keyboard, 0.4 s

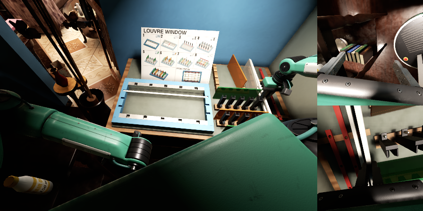R 550 623 477, 0 100 -1, -99 0 10, 10. L -161 622 124, -48 87 -3, 82 44 -36, 110. Base. Head -24 56. Camera 712, 0 83 56, 100 0 0

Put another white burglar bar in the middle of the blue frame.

R> a2 r30 x10
